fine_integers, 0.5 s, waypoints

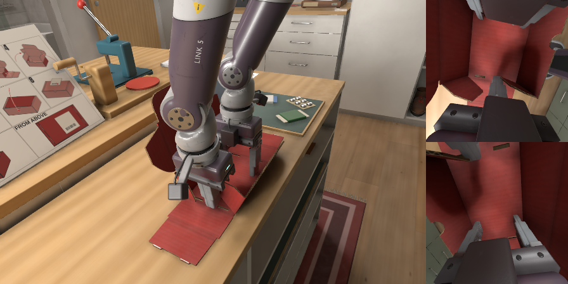R 452 -45 15, 0 1 -100, 100 1 0, 70. L 440 86 24, 1 -18 -98, -100 -1 0, 0. Base. Camera 206 411 407, 48 -70 -53, -85 -52 -7
45232,-4473,1476,-22028,-22348,-103,6999,44034,8624,2434,21365,-21204,2005,0,0,0,0

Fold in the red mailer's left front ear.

45051,-4598,489,-22006,-22404,-154,6982,44141,8444,2448,21357,-21207,1985,0,-12,2,1
